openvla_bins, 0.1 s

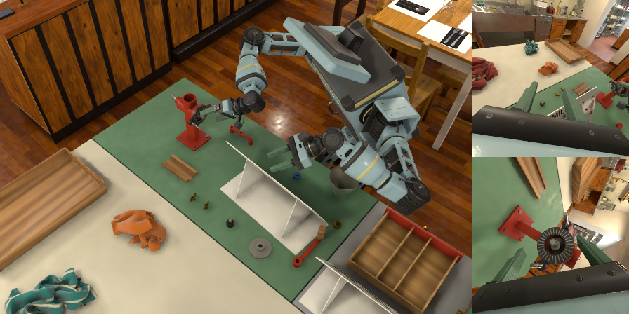R -103 -169 1845, -84 23 49, -52 -13 -84, 101. L 121 16 1471, -89 36 27, -10 -75 66, 50. Base. Camera 1501, 0 -65 -76

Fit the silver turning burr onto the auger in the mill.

137 118 129 105 139 125 233 124 147 121 124 136 129 116 128 128 128
